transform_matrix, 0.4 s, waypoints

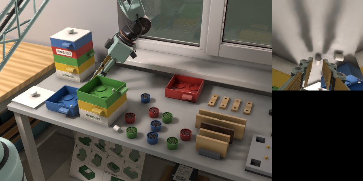R 683 17 45, -31 52 -79, -86 -51 0, 31. Base. Camera -321 -714 739, 76 39 -52, 44 -90 -3
matrix: 0.404 -0.862 -0.307 0.683 -0.684 -0.508 0.524 0.017 -0.607 -0.002 -0.794 0.045; gripper: 0.031
base: 0.000 0.000 0.000

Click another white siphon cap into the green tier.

matrix: 0.399 -0.866 -0.302 0.679 -0.695 -0.500 0.517 0.022 -0.599 0.003 -0.801 0.030
